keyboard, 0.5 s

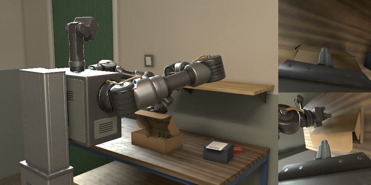R 92 363 1684, -26 73 63, 67 60 -43, 0. L 128 502 1832, 29 96 6, 73 -18 -66, 0. Base. Camera 598, 0 17 99, 100 1 0

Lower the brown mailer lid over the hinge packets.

R> a43 f4 w36 q3 l2 L> f11 s1
